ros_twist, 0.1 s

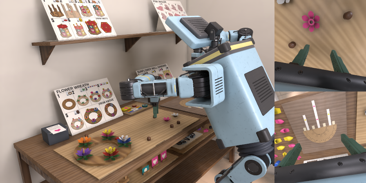R 424 -370 285, 0 0 -100, 0 100 0, 110. L 449 101 75, 0 1 -100, -52 85 1, 59. Base. Camera -467 1177 600, 68 -69 -26, -72 -69 -6

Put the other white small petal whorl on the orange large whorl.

right_twist: {linear: {x: 0.000, y: 0.000, z: 0.000}, angular: {x: 0.00, y: 0.00, z: 0.00}}
right_gripper: {position: 0.110}
left_twist: {linear: {x: -0.045, y: -0.224, z: -0.024}, angular: {x: 0.03, y: 0.00, z: -0.14}}
left_gripper: {position: 0.059}
cmd_vel: {linear: {x: 0.000, y: 0.000}, angular: {z: 0.00}}
